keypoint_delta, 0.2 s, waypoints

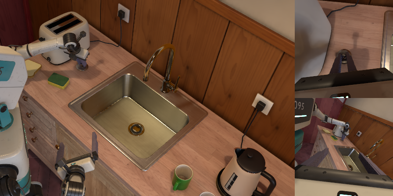R -140 1230 856, -8 24 97, 91 -38 17, 128. L -203 1413 1504, 17 91 38, 91 0 -40, 19. Camera 2351, 8 74 67, 99 -11 0

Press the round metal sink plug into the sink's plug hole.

L502479496486499509520499494
